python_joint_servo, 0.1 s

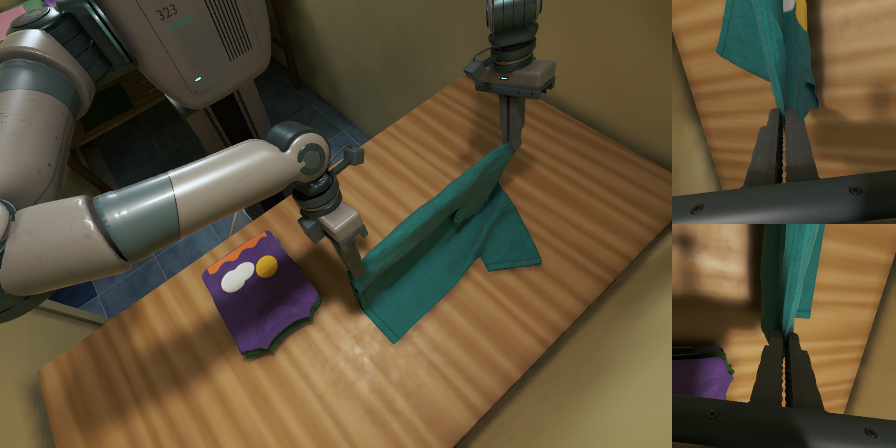R joints 97 26 -103 113 -111 78 2, 625 -74 976, 38 -1 -93, 92 -3 38, 4. L joints 90 62 -94 113 -110 72 -37, 637 360 976, 38 -1 -93, -92 3 -38, 5. Torso joints 728. Base. Camera 804 -192 1540, -43 23 -87, 64 76 -11
right.servo_j([1.694, 0.458, -1.803, 1.974, -1.939, 1.360, 0.044])
right.gripper.move(0.004)
left.servo_j([1.563, 1.083, -1.633, 1.979, -1.916, 1.264, -0.646])
left.gripper.move(0.005)
torso.move(0.728)
base.move(0.000, 0.000, 0.000)

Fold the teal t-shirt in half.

right.servo_j([1.654, 0.458, -1.829, 2.054, -2.013, 1.376, 0.137])
right.gripper.move(0.003)
left.servo_j([1.516, 1.124, -1.652, 2.055, -1.977, 1.236, -0.595])
left.gripper.move(0.003)
